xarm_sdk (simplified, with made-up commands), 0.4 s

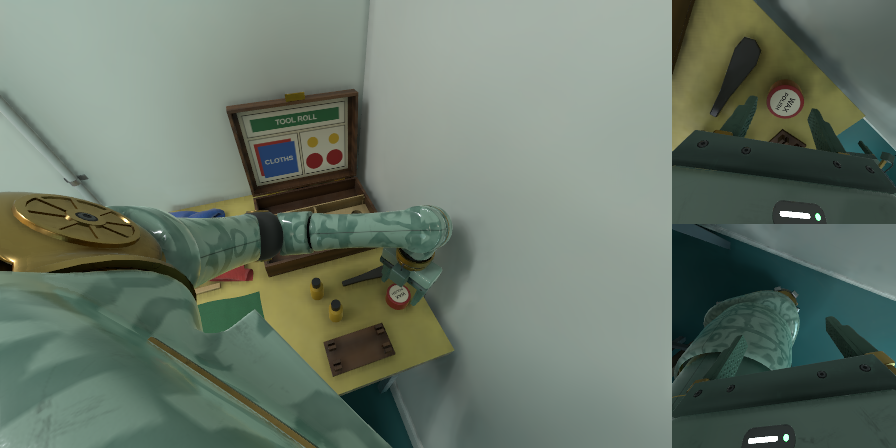R 186 -193 606, 0 0 -100, 0 -100 0, 110. L 433 132 837, -1 0 -100, -7 -100 0, 72. Base. Head 41 49. Camera 119 52 1388, 50 43 -75, 66 -75 0
right.set_servo_cartesian([186.2, -192.7, 606.4, -180.0, 0.0, 0.0])
right.set_gripper_position(850)
left.set_servo_cartesian([433.4, 132.1, 837.0, -179.8, 0.8, -3.9])
left.set_gripper_position(554)
base.move(0.0, 0.0, 0.0)
head.move(41.2, 48.7)

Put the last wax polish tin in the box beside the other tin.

right.set_servo_cartesian([186.2, -192.8, 606.3, -180.0, 0.0, 0.0])
left.set_servo_cartesian([433.0, 129.1, 811.8, -180.2, 0.5, -3.9])
left.set_gripper_position(523)
base.move(0.0, 0.1, 0.0)
